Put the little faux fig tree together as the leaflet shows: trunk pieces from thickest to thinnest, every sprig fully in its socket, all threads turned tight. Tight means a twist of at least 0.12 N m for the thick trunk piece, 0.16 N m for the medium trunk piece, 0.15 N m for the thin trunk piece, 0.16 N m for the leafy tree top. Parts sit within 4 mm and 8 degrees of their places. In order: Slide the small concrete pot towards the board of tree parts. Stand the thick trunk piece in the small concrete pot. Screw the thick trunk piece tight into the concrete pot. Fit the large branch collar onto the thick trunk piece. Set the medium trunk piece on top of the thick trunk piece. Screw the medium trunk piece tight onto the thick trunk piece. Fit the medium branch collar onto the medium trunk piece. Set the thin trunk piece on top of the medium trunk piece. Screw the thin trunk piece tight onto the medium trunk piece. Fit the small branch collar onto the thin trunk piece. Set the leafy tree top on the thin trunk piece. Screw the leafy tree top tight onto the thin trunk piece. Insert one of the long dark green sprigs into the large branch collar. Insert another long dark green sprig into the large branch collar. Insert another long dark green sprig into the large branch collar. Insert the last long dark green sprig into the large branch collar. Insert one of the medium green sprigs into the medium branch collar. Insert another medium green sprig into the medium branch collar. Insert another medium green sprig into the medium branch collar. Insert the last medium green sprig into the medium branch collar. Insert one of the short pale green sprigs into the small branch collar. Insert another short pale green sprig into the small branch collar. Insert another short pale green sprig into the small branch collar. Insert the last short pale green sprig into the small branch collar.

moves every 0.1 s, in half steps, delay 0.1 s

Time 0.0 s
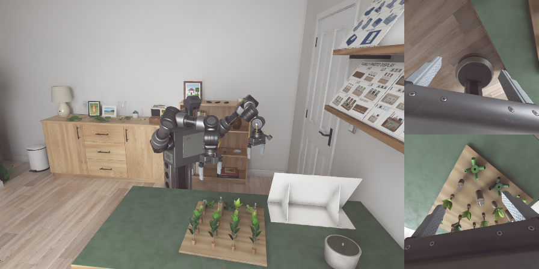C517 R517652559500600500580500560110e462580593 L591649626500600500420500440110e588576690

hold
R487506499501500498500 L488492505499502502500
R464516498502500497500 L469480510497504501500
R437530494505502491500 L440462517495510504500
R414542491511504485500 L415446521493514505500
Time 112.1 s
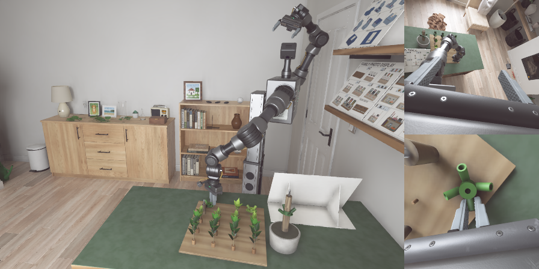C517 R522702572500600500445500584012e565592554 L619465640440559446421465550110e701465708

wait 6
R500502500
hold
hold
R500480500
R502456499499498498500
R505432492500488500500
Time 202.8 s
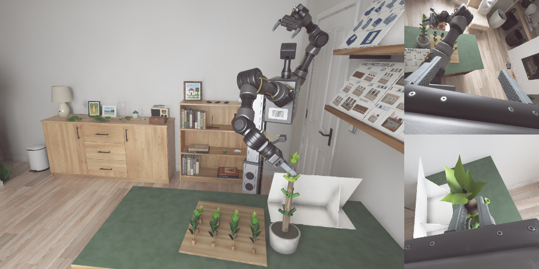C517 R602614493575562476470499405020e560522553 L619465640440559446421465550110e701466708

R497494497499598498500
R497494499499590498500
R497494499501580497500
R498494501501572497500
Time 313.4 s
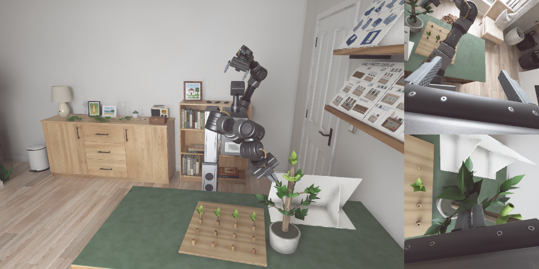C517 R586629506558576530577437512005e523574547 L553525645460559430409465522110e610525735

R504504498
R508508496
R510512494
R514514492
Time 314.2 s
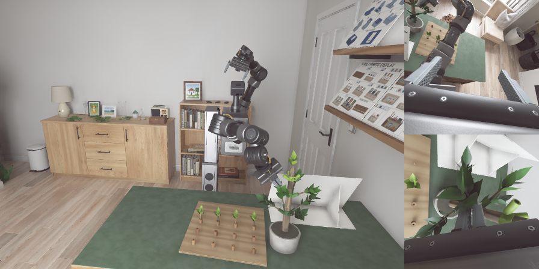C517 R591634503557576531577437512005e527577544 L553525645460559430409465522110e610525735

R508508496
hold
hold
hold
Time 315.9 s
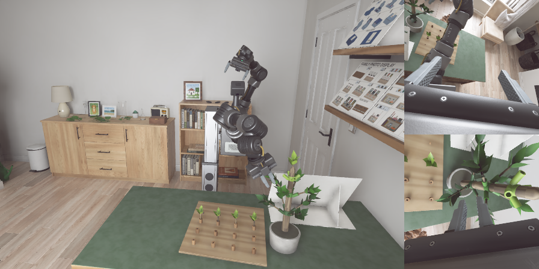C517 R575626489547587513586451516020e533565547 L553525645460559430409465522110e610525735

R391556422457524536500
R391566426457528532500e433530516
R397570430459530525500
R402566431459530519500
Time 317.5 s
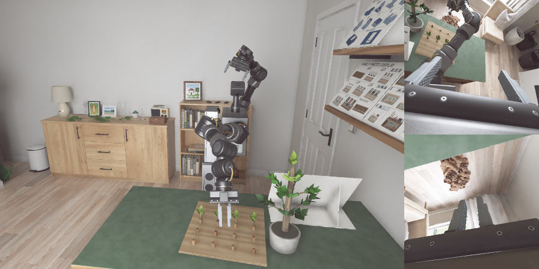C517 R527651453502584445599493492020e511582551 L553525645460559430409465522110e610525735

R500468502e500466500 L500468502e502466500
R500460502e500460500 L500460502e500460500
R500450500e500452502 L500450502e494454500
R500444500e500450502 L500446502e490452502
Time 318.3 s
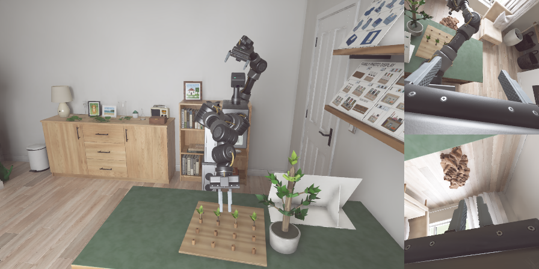C517 R527634454502584445599493492020e512565551 L553508645460559430409465522110e609510736

R500458500e500458500 L500458502e502456500
R500456502e500456500 L500458500e502456500
R500454500e500456500 L500454500e500456500
R500456500e500456500 L500456502e500456500
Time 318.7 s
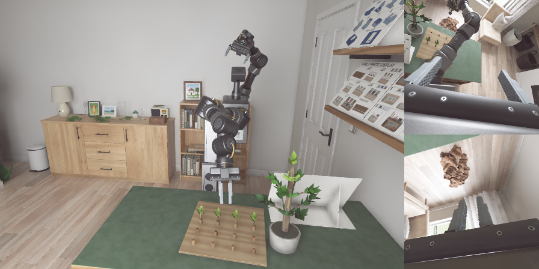C517 R527625454502584445599493492020e512556551 L553499645460559430409465522110e609501736

R500456500e500456500 L500456502e500456500
R500456502e500456500 L500456500e500456500
R500456502e498458500 L500458500e502456500
R500454500e500456500 L500456502e500456500
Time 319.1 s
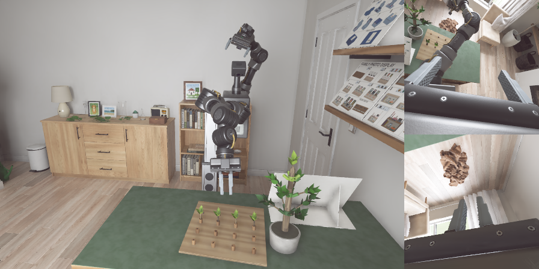C517 R527616453502584445599493492020e512547551 L553490645460559430409465522110e608492736

R500456500e500456500 L500456502e500456500
R500456500e500456500 L500454502e498456500
R500456502e500458500 L500456500e500456500
R500458500e500458500 L500458500e502458500
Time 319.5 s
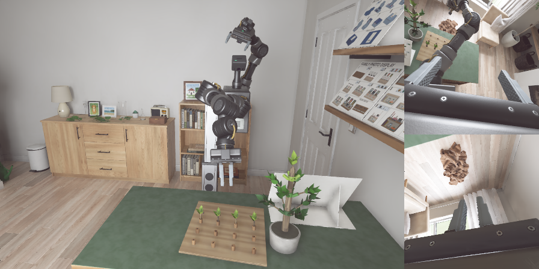C517 R527607453502584445599493492020e512538551 L553481645460559430409465522110e608483736

R500456500e500456500 L500458502e502458500
R500460500e500458500 L500460502e504458500
R500466502e498462500 L500468502e510460498
R500480502e498474498 L500480502e510472498
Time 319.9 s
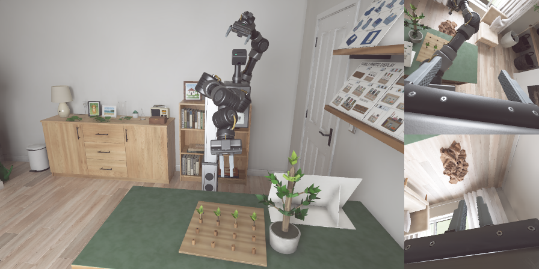C517 R527599453502584445599493492020e512530551 L553472645460559430409465522110e609474736

R500490502 L500490500e506486498
hold
hold
R500498500
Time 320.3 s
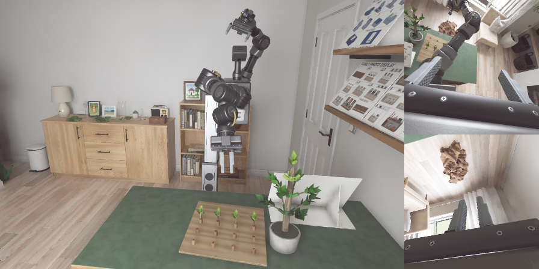C517 R527596454502584445599493492020e511526551 L553470645460559430409465522110e610470735

hold
hold
R499520520502492506506
R497544540505480516500
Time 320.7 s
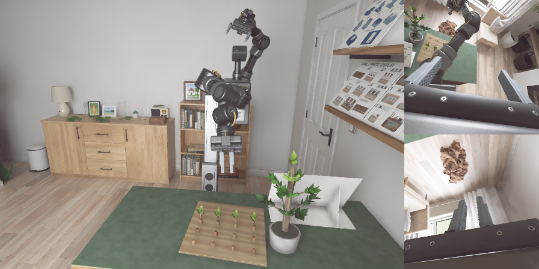C517 R527596454502584445599493492020e511526551 L553470645460559430409465522110e610470735

R496564558509464528500
R496574570511452538500
R497580580516444543500
R497578584516442545500
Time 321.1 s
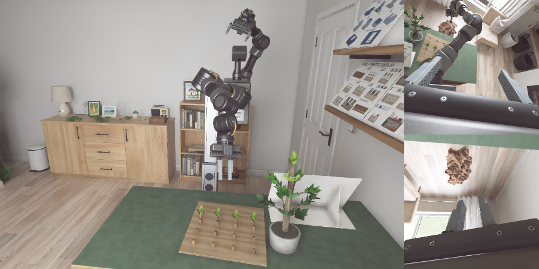C517 R526610466497587451597514520026e508526554 L553470645460559430409465522110e610470735

R499576586518442547500
R499576590518442547500
R497576596518442547500
R495576598516442547500
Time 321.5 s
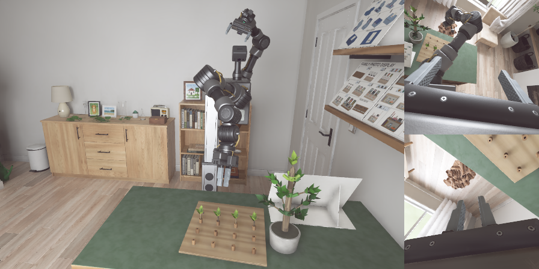C517 R526626484486590458571538559026e510523553 L553470645460559430409465522110e610470735

R493576600514446548500
R493574600512448546500
R491572598512450544500
R489574598511450542500
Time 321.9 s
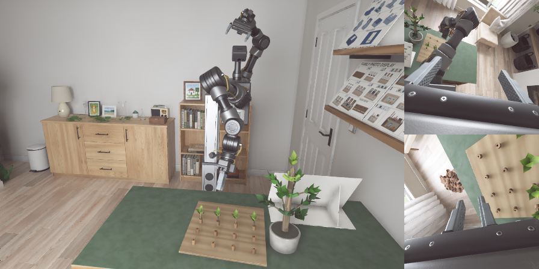C517 R525642505473587458528549583026e517524548 L553470645460559430409465522110e610470735

R487576597511450542500
R485576593509450540500
R481578587509450540500
R481580581509448540500
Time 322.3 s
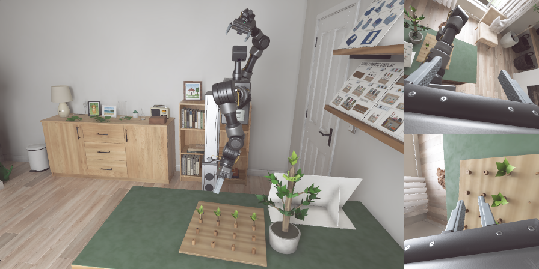C517 R522657524464580452482544588026e530537538 L553470645460559430409465522110e610470735

R478578571509448538500
R474580563509448538500e612670490
R470580547509448538500e589676515
R465586539511446540500e559676538
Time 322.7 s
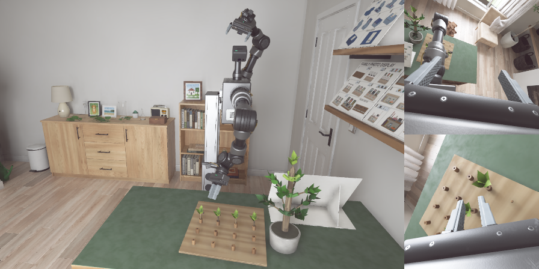C517 R517674538463574444441528576026e553567531 L553470645460559430409465522110e610470735

R466578513511448538500e540636543
R464570495509454536500e519594535
R473548481507468524500e503542518
R483528481504482514500e494512506
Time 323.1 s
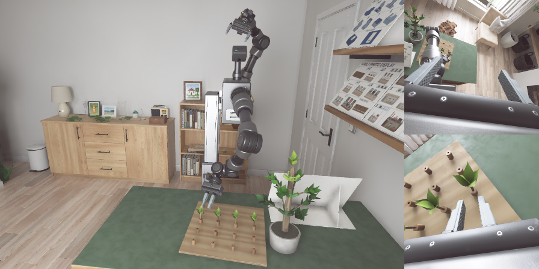C517 R510689540466569436414504551026e562596539 L553470645460559430409465522110e610470735

R494510486
R498502494500498502500
hold
hold
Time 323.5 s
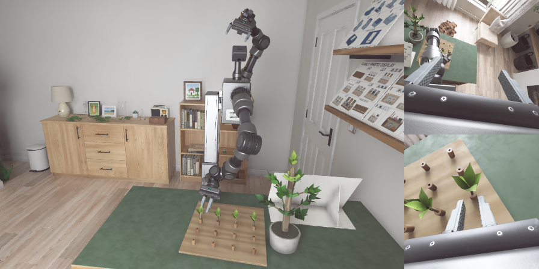C517 R508692538467569435411500546026e561597539 L553470645460559430409465522110e610470735

hold
hold
R494506490e496494496
R485512479e490490494
R481516469e488492496
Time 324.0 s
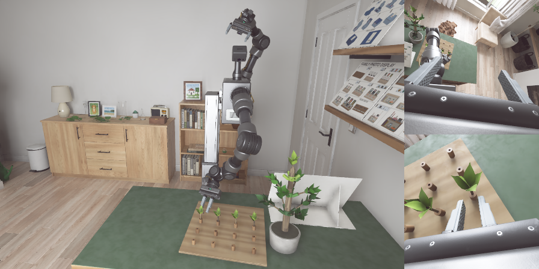C517 R508692537467569435411500546026e561597539 L553470645460559430409465522110e610470735

R483516469e488490496
R487512480502500500500e488490496
R494504490e490494498
hold
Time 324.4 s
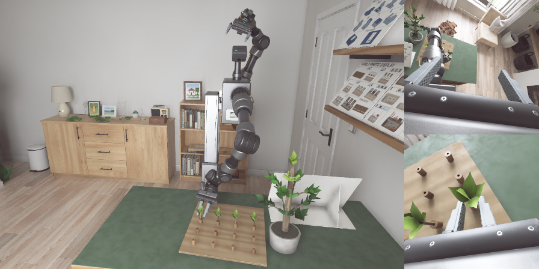C517 R505695531467569435411500546026e558596539 L553470645460559430409465522110e610470735

hold
hold
R500500502500500500474
hold
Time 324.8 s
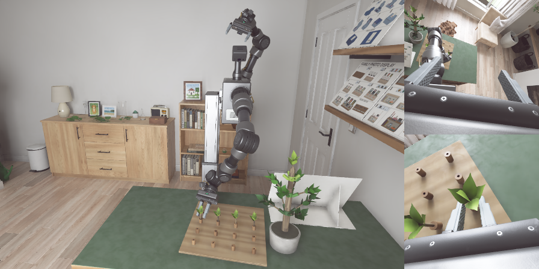C517 R504695531467569436411500546026e558595539 L553470645460559430409465522110e610470735

hold
R500500500
hold
hold
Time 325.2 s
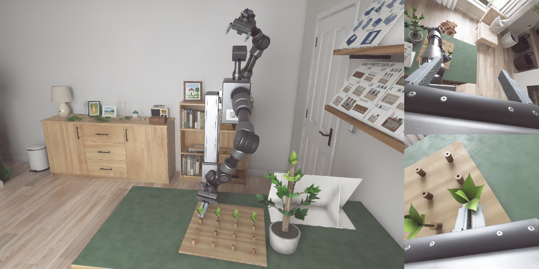C517 R504696531467569436411500546004e558595539 L553470645460559430409465522110e610470735

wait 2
R500478500e490478490
R500454500e481450481
R504432500502500502500e473420473
R512418498504496504500e473398471
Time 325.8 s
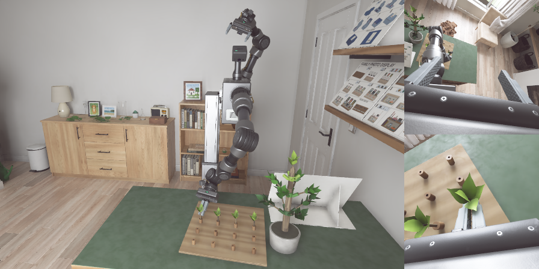C517 R504691531466569436411500546004e556590537 L553470645460559430409465522110e610470735

R530402491508490504500e471370471
R551392484514486504500
R567390482516480503500
R577396483518476501500
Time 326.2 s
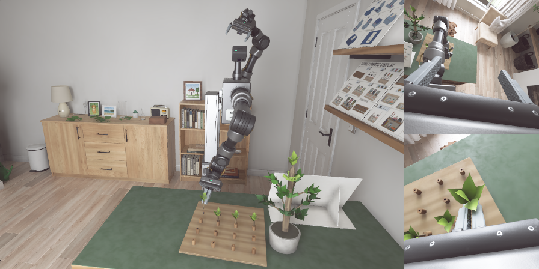C517 R510672529467571438409494541004e550565531 L553470645460559430409465522110e610470735

R588398485520472501500
R594402489522470501500
R598406493524466503500
R600410494524464505500
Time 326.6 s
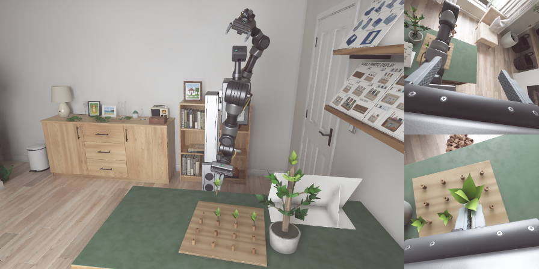C517 R527651526477579443403488523004e543533535 L553470645460559430409465522110e610470735

R604412494522462509500
R604418496522462511500
R610422496522462513500
R610426496521464517500
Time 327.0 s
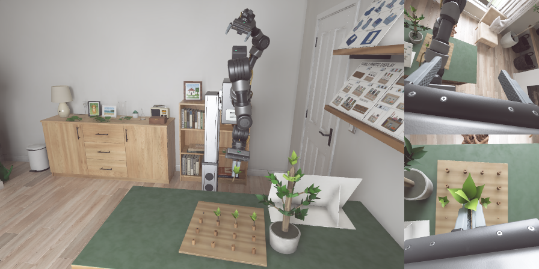C517 R547633525486587452402481494004e547509544 L553470645460559430409465522110e610470735

R612430492517464519500
R612436488515464521500
R617444480511466524500e579470525
R619450472505468524500e570492510
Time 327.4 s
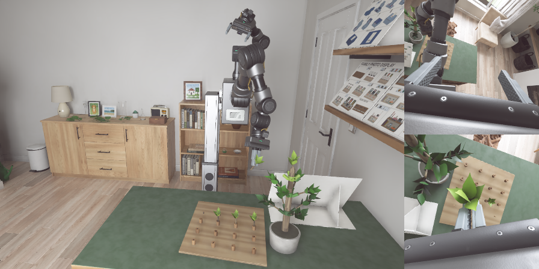C517 R570619524485590460410470467004e562496552 L553470645460559430409465522110e610470735

R619458462499472524500e566514494
R616464452493474524500e576524491
R616472442487478522500e588538489
R614480432483480521500e598542495
